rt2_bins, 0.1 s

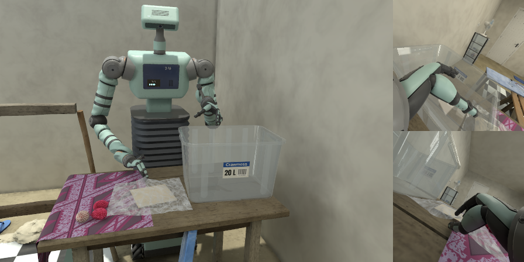R 438 -114 626, 58 44 -68, 74 4 67, 10, tips 13 23 104, 13 56 105, 5 36 62. L 480 141 886, 62 -65 -44, -66 -74 15, 81, tips 13 10 103, 18 -89 104, 3 -89 105. Camera 1529 -192 1109, -93 26 -24, 26 97 2

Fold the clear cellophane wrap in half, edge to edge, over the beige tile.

0 132 128 128 128 126 127 222 128 128 128 128 128 128 128 128 128 128 128 128 128 128 128 0 128 128 128 128 128 128 128 128 128
